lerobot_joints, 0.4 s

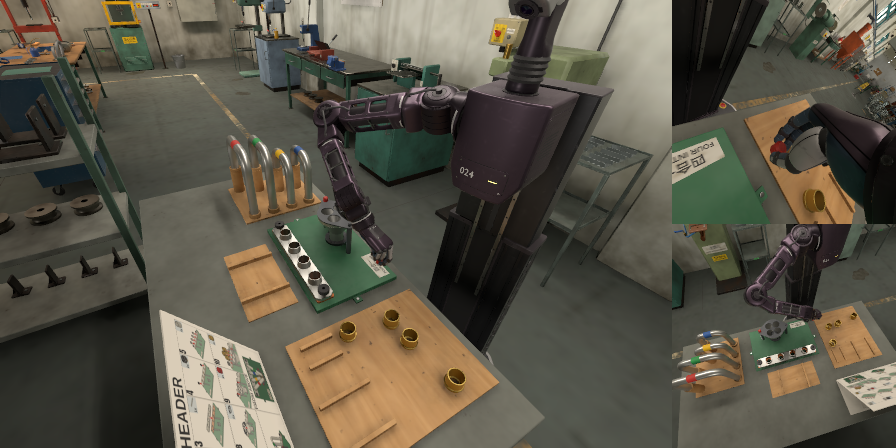R joints 64 68 -109 126 90 -37 -60, 260 -148 125, 0 1 -100, -25 97 1, 9, tips 13 28 104, 20 51 105, 4 49 105, -9 35 47, -18 35 43. Torso joints 762. Base. Camera 785 266 741, -53 -60 -60, -76 65 1
{"j1.pos": 64.3, "j2.pos": 68.4, "j3.pos": -109.1, "j4.pos": 126.2, "j5.pos": 89.6, "j6.pos": -37.2, "j7.pos": -60.3, "grip.pos": 12, "thumb_x.pos": 13.3, "thumb_y.pos": 28.2, "thumb_z.pos": 104.3, "index_x.pos": 19.7, "index_y.pos": 51.4, "index_z.pos": 105.3, "middle_x.pos": 4.5, "middle_y.pos": 49.1, "middle_z.pos": 105.2, "ring_x.pos": -8.9, "ring_y.pos": 35.3, "ring_z.pos": 47.1, "little_x.pos": -18.2, "little_y.pos": 34.8, "little_z.pos": 42.6, "t1.pos": 761.6, "forward.pos": 0.0, "left.pos": 0.0, "turn_left.pos": 0.0}

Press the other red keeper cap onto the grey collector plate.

{"j1.pos": 63.0, "j2.pos": 88.4, "j3.pos": -106.8, "j4.pos": 125.1, "j5.pos": 106.6, "j6.pos": -41.3, "j7.pos": -83.5, "grip.pos": 0, "thumb_x.pos": 12.3, "thumb_y.pos": 42.2, "thumb_z.pos": 99.3, "index_x.pos": 18.5, "index_y.pos": 44.4, "index_z.pos": 102.9, "middle_x.pos": 4.5, "middle_y.pos": 42.2, "middle_z.pos": 102.1, "ring_x.pos": -9.1, "ring_y.pos": 35.5, "ring_z.pos": 47.0, "little_x.pos": -17.5, "little_y.pos": 34.0, "little_z.pos": 43.1, "t1.pos": 761.6, "forward.pos": 0.0, "left.pos": 0.0, "turn_left.pos": 0.0}
